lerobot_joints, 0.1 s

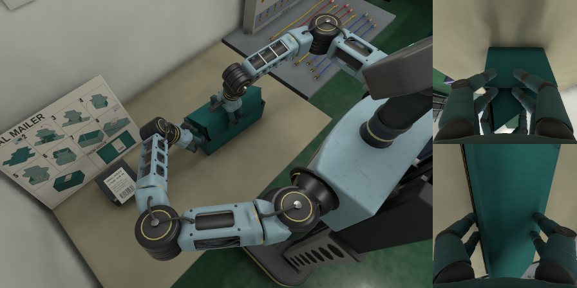R joints 93 12 -97 92 -99 83 -94, 470 27 939, 20 -2 -98, 98 -8 20, 87, tips 19 -51 131, 19 52 131, -19 52 131, -19 -51 131. L joints 86 59 -100 96 -60 61 20, 477 173 913, -5 -58 -82, 100 -8 0, 24, tips 19 20 131, 19 -20 131, -19 -20 131, -19 20 131. Torso joints 690. Base. Camera 87 436 1722, 35 -33 -88, -70 -72 -1
{"right_j1.pos": 92.6, "right_j2.pos": 11.6, "right_j3.pos": -96.7, "right_j4.pos": 91.8, "right_j5.pos": -99.4, "right_j6.pos": 82.8, "right_j7.pos": -93.8, "right_grip.pos": 78, "right_thumb_x.pos": 18.9, "right_thumb_y.pos": -51.4, "right_thumb_z.pos": 130.9, "right_index_x.pos": 18.6, "right_index_y.pos": 52.0, "right_index_z.pos": 130.8, "right_middle_x.pos": -18.6, "right_middle_y.pos": 52.1, "right_middle_z.pos": 130.9, "right_ring_x.pos": -18.6, "right_ring_y.pos": -51.4, "right_ring_z.pos": 131.1, "left_j1.pos": 86.2, "left_j2.pos": 59.2, "left_j3.pos": -99.8, "left_j4.pos": 96.3, "left_j5.pos": -59.9, "left_j6.pos": 60.8, "left_j7.pos": 20.5, "left_grip.pos": 22, "left_thumb_x.pos": 18.6, "left_thumb_y.pos": 20.3, "left_thumb_z.pos": 130.8, "left_index_x.pos": 18.6, "left_index_y.pos": -20.2, "left_index_z.pos": 131.0, "left_middle_x.pos": -18.6, "left_middle_y.pos": -20.0, "left_middle_z.pos": 131.0, "left_ring_x.pos": -18.6, "left_ring_y.pos": 20.2, "left_ring_z.pos": 131.2, "t1.pos": 690.1, "forward.pos": 0.0, "left.pos": 0.0, "turn_left.pos": 0.0}

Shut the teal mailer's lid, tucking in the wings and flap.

{"right_j1.pos": 91.5, "right_j2.pos": 11.4, "right_j3.pos": -95.0, "right_j4.pos": 89.0, "right_j5.pos": -94.6, "right_j6.pos": 84.2, "right_j7.pos": -97.2, "right_grip.pos": 84, "right_thumb_x.pos": 18.9, "right_thumb_y.pos": -55.4, "right_thumb_z.pos": 130.9, "right_index_x.pos": 18.6, "right_index_y.pos": 55.1, "right_index_z.pos": 130.8, "right_middle_x.pos": -18.6, "right_middle_y.pos": 56.1, "right_middle_z.pos": 130.9, "right_ring_x.pos": -18.6, "right_ring_y.pos": -56.4, "right_ring_z.pos": 131.1, "left_j1.pos": 86.1, "left_j2.pos": 58.8, "left_j3.pos": -100.0, "left_j4.pos": 96.2, "left_j5.pos": -60.3, "left_j6.pos": 60.8, "left_j7.pos": 20.7, "left_grip.pos": 22, "left_thumb_x.pos": 18.6, "left_thumb_y.pos": 20.5, "left_thumb_z.pos": 130.8, "left_index_x.pos": 18.6, "left_index_y.pos": -20.5, "left_index_z.pos": 131.1, "left_middle_x.pos": -18.6, "left_middle_y.pos": -24.8, "left_middle_z.pos": 132.2, "left_ring_x.pos": -18.6, "left_ring_y.pos": 23.2, "left_ring_z.pos": 132.2, "t1.pos": 689.6, "forward.pos": 0.0, "left.pos": -0.1, "turn_left.pos": 0.0}
